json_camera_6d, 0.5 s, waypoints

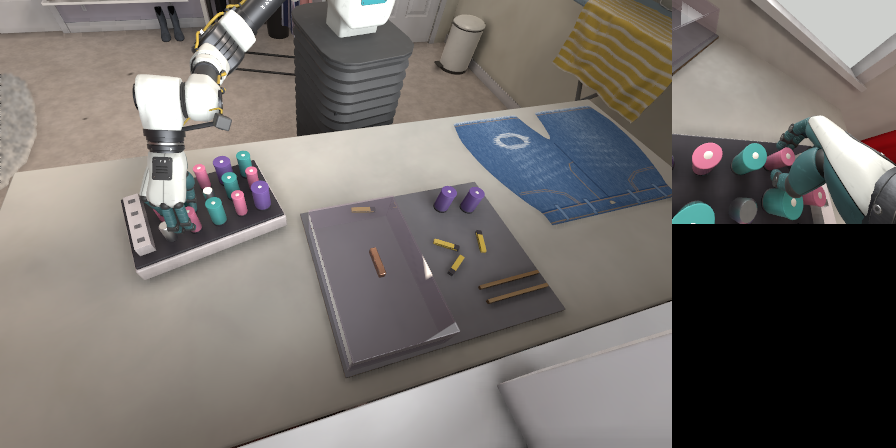R -296 -16 628, -7 57 82, 1 82 -57, 30, tips 15 24 124, 24 69 125, 6 70 125, -10 41 58, -22 40 53. Base. Camera 621, 8 -57 -82
{"arm": {"position": [-0.296, -0.016, 0.628], "rotation": [0.997, 0.034, 0.065, 0.010, 0.819, -0.573], "gripper": 0.030, "thumb": [0.015, 0.024, 0.124], "index": [0.024, 0.069, 0.125], "middle": [0.006, 0.070, 0.125], "ring": [-0.010, 0.041, 0.058], "little": [-0.022, 0.040, 0.053]}, "base": [0.000, 0.000, 0.000]}

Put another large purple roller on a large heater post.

{"arm": {"position": [-0.238, -0.052, 0.597], "rotation": [0.991, -0.050, 0.124, 0.111, 0.819, -0.563], "gripper": 0.046, "thumb": [0.015, 0.016, 0.125], "index": [0.024, 0.077, 0.125], "middle": [0.006, 0.078, 0.125], "ring": [-0.010, 0.041, 0.063], "little": [-0.021, 0.039, 0.058]}, "base": [0.000, 0.000, 0.000]}
